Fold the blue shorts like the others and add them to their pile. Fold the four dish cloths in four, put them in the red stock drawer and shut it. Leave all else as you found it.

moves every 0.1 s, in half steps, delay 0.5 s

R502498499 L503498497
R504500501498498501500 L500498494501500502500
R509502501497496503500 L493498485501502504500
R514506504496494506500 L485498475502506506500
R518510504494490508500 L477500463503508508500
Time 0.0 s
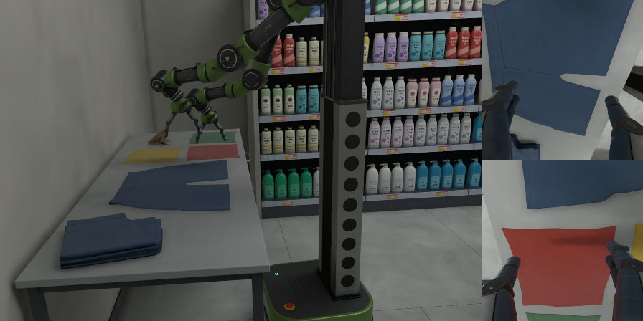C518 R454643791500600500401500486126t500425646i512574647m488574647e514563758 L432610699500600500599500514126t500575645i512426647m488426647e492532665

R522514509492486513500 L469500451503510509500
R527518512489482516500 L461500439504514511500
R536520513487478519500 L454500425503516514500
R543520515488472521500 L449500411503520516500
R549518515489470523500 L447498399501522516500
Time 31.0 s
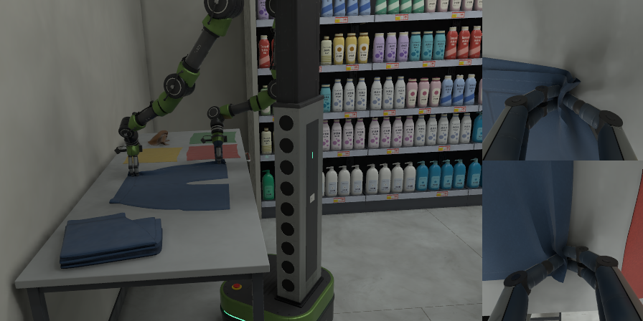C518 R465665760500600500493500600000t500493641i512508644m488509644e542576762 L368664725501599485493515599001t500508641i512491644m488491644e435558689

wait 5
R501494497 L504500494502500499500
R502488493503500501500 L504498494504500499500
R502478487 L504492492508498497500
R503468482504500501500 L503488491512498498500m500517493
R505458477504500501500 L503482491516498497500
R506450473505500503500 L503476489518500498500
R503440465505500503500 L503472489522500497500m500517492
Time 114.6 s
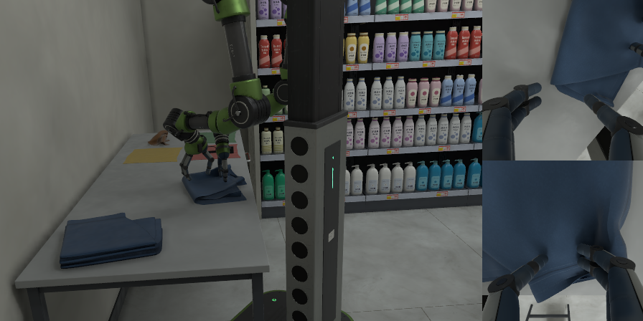C518 R474659690500600502483498598045t500468645i512531647m488531647e545567677 L452638639499599510587496550064t500541645i512460647m488460647e504565572

R501498504511500503500t500495500i500506500m500506500
R501498504511500503500t500496500i500504500m500504500
R501498504513500502500t500494500i500505500m500505500
R502498506513500502500t500496500
R502498506513500502500t500495500i500505500m500505500
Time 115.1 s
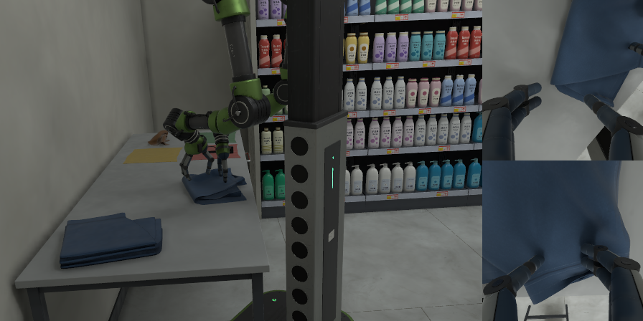C518 R474659692499600506483494598058t500462645i512537647m488537647e545567677 L452638639499599510587496550064t500541645i512460647m488460647e504565572

R500498506511500503500m500504500
R499496504511500503500t500495500i500506500m500506500
R499496504511500503500t500496500
R501498504511500503500t500494500i500506500m500506500
R501498504511500503500t500496500m500504500
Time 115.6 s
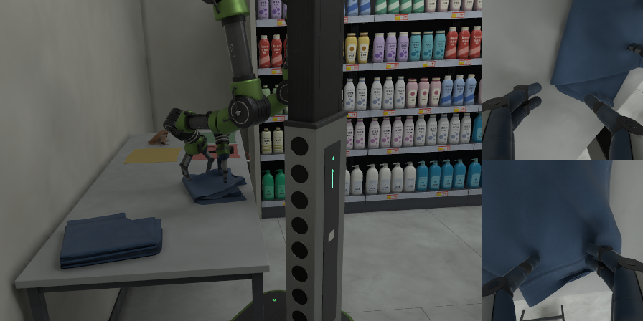C518 R474659693498599515483485597070t500456645i512543647m488543647e547568676 L452638639499599510587496550064t500541645i512460647m488460647e504565572

R502500506t500494500i500505500m500505500
R500500506t500495500
R501500508t500492500i500505500m500505500
R499500509
R501498508t500491500i500505500m500505500
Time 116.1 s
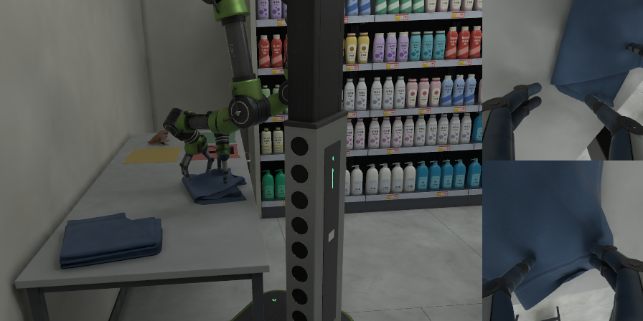C518 R474659695496597522483477596084t500449646i512550647m488550647e549568675 L452638639499599510587496550064t500541645i512460647m488460647e504565572

R500500506t500493499
R500500506t500491499i500506500m500506500
R500500506t500493499
R500500506t500491499i500506500m500506500
R500500506500500500500
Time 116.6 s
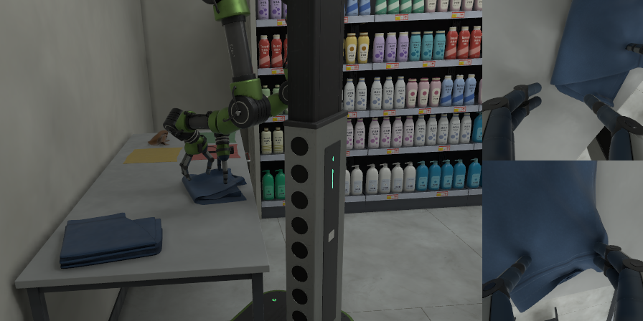C518 R473659697496597524483476596097t500441646i512556647m488556647e549568675 L452638639499599510587496550064t500541645i512460647m488460647e504565572

R501502508496500499500t500492498i500505499m500505499
R501502508493500498500t500494499
R501502508491500499500t500492499i500505500m500505500
R501502508491500499500i500504500
R501502508491500499500t500494499i500505500m500505500
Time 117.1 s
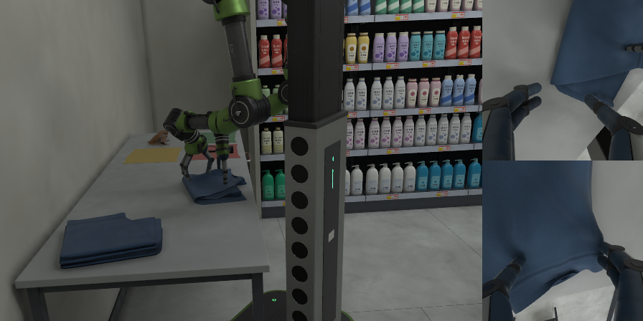C518 R473659698496597524483476596114t500432645i512563647m488563647e548568676 L452638639499599510587496550064t500541645i512460647m488460647e504565572

R501502508491500497500
R501504508489500497500t500496499i500505500m500505500
R499502509489500499500i500503500m500503500
R500502506491500499500t500499500
Rt500501501
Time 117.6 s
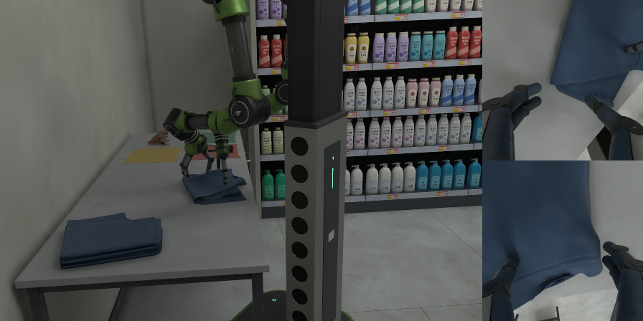C518 R473659700497598518483482597126t500424644i512569647m488569647e545568677 L452638639499599510587496550064t500541645i512460647m488460647e504565572

Rt500502501
Rt500504502
Rt500504502
Rt500504502
R502498499t500504501i500499500m500499500
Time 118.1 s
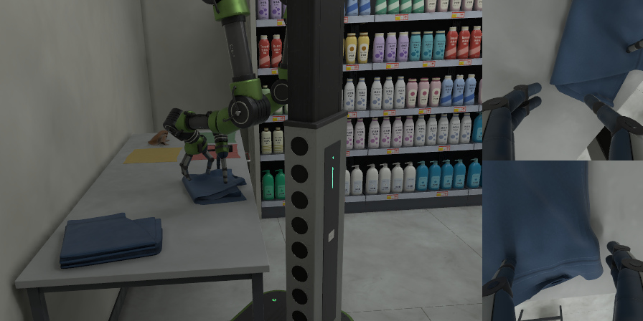C518 R473660701498599511483489598126t500420643i512574646m488574646e542567679 L452638639499599510587496550064t500541645i512460647m488460647e504565572

R500492500500502500500t500506502i500496501m500496501
R497484499498506501500t500504500i500496500m500497500 L501500502
R496470499498510501500t500505502i500496502m500496502 L499502503499502498500
R493460498496514501500t500512503i500490503m500490503 L497502505t500499500
R489448499496518501500t500503499i500497500m500496500 L496502506499504496500
R487444498494520502500t500500498m500499499 L496504506499504496500i500501500m500501500
R482452497494524500500t500497497i500501498m500501498 L494506508501506496500t500499500
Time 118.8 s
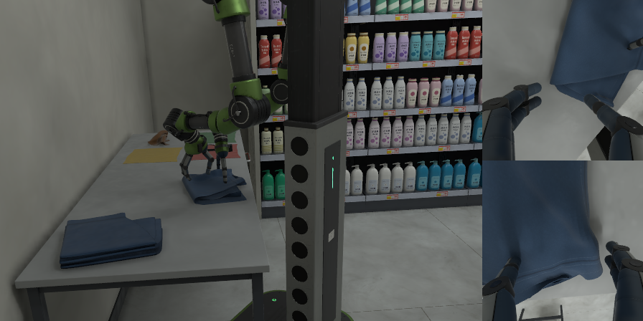C518 R472659701499599510484490598126t500428647i512571647m488571647e542567679 L452638639499599510587496550064t500541645i512460647m488460647e504565572

R479466494496528499500t500501499i500499499m500499499 L491508511501506496500
R475480494497532499500t500504499i500498499 L491508511500506494500t500496500i500503500m500503500
R470490491500532500500i500497499m500497499 L493510511498506494500t500499500i500501500m500501500
R465494491502534499500t500504500i500497500m500497500 L493508511498506494500t500495500i500504500m500504500
R463496489504534499500t500505500i500496500m500496500 L494510508498506494500t500499500i500501500m500501500
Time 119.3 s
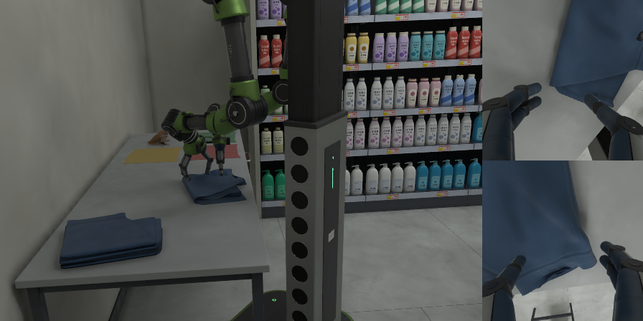C518 R470649701499600507496493600116t500432646i512566648m488566647e544567678 L451639640501600510588494548063t500541645i512460647m488461647e501566574

R462496487504532499500t500506500i500495500m500496500 L494510508498508494500
R460498488504532499500t500505500m500496500 L494512508
R458498487502532499500t500505500i500496500m500496500 L494512508501506496500
R456498487502534499500t500505500i500495500m500496500 L494512508501506496500t500499500i500501500m500501500
R455498485502534499500t500505500i500495500m500496500 L496512506500508494500
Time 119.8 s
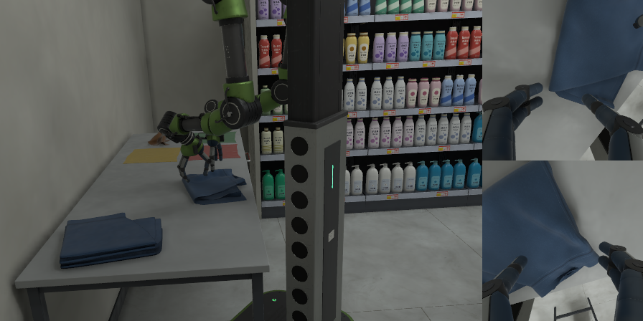C518 R463647700502600507519493598107t500438645i512562647m488562647e542567679 L449641643506599509589491544056t500537645i512463647m488463647e496567578

R455496485504532499500t500505500i500495500m500496500 L496514506498508494500
R455496485503532497500t500504500i500495500m500496500 L497514505498506494500t500496500i500503500m500503500
R455496485503532497500t500505500i500495500m500496500 L499514504498506494500t500499500i500501500m500501500
R455498485502534499500i500495500m500496500 L499514504500506494500t500496500i500503500m500503500
R457498485502534499500t500505500i500495500m500496500 L499514503500506494500t500501500i500501500m500501500
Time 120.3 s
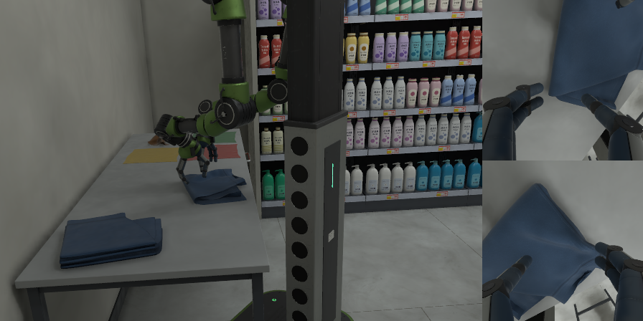C518 R454647697505600508542491590092t500446645i512555647m488556647e537566680 L448644645510599508591488539056t500537645i512463647m488464647e492568581

R457498485502532499500i500495500m500496500 L499514503499506496500
R459498484504532499500t500505500i500495500m500495500 L499514503499506496500t500501500
R460498486504532499500i500495500m500495500 L501516502
R464498487504532499500t500505500i500495500m500495500 L502518499
R467496490502534499500i500496500m500495500 L502518499
